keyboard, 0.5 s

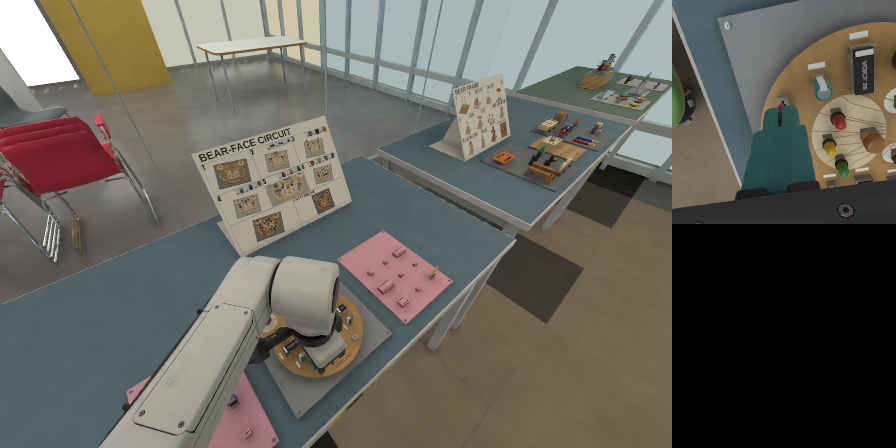R -34 514 196, 0 100 0, -63 0 78, 1. Base. Camera 584, 0 67 74, 100 0 0

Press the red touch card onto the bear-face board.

> f4 x1
